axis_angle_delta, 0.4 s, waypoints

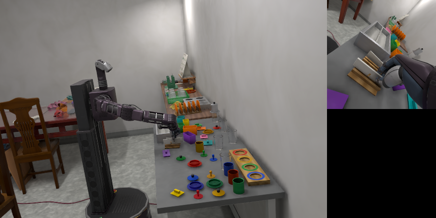R 552 -223 57, 1 7 -100, 3 100 7, 0, tips 13 33 104, 20 45 105, 5 45 105, -8 34 52, -17 33 47. Base. Camera 767 -2028 752, -14 96 -25, 99 11 -11

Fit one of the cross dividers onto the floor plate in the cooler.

position: -1.5 6.0 5.4; rotation: 0.22 0.47 -0.85 0.4; thumb: 0.1 1.1 -0.4; index: -0.2 -0.5 -0.2; middle: 0.0 -0.6 -0.3; ring: 0.0 0.0 -0.3; little: 0.0 0.1 -0.3
base: 0.0 0.0 0.0
